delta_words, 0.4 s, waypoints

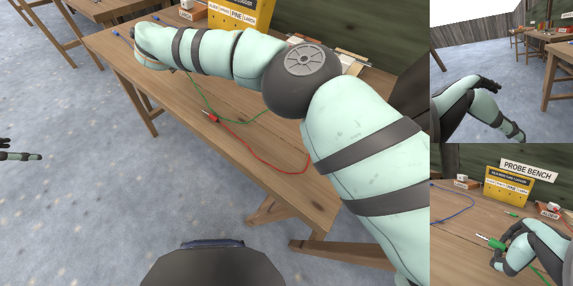R -114 309 480, -31 86 40, 73 -5 68, 5, tips 15 26 90, 15 49 92, 5 38 53. L -436 307 165, 19 81 55, 93 2 -37, 81, tips 13 10 103, 18 -89 104, 3 -89 105. Base. Camera 358, 1 85 52, 100 -1 0

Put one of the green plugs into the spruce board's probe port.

R right 65 up 35 near 12 tipnear 2 cw 11 tipleft 3 close 5t501505498i502493496m500500500 L right 0 B500500500
